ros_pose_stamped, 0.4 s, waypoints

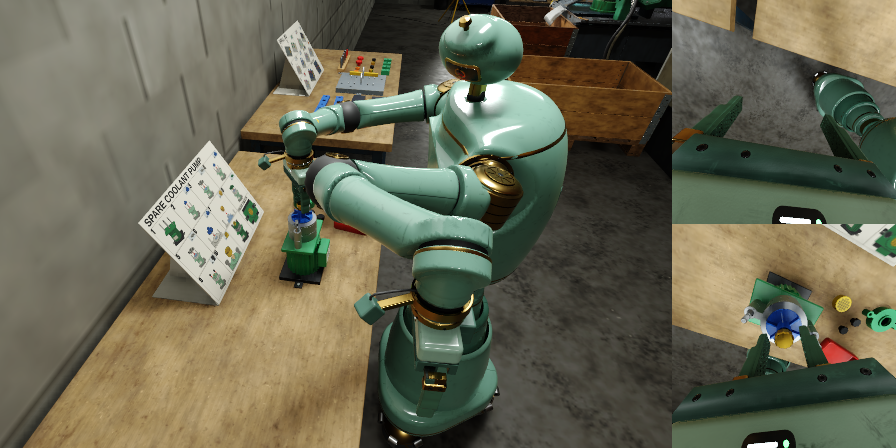R 467 54 234, 0 -1 -100, 54 -84 1, 42. L 205 580 360, 0 0 -100, 0 -100 0, 110. Base. Camera 299 899 853, 7 -78 -63, -99 -10 2
right_pose: {position: {x: 0.4671, y: 0.0542, z: 0.2339}, orientation: {x: 0.960, y: 0.280, z: 0.000, w: 0.003}}
right_gripper: {position: 0.0419}
left_pose: {position: {x: 0.2050, y: 0.5799, z: 0.3600}, orientation: {x: 1.000, y: 0.000, z: 0.000, w: 0.001}}
left_gripper: {position: 0.1100}
base: {forward: 0.0000, left: 0.0000, turn_left: 0.000}

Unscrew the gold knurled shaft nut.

right_pose: {position: {x: 0.4672, y: 0.0541, z: 0.2342}, orientation: {x: 0.958, y: 0.286, z: -0.001, w: 0.003}}
right_gripper: {position: 0.0000}
left_pose: {position: {x: 0.2050, y: 0.5798, z: 0.3601}, orientation: {x: 1.000, y: 0.000, z: 0.000, w: 0.001}}
base: {forward: 0.0000, left: 0.0002, turn_left: 0.000}
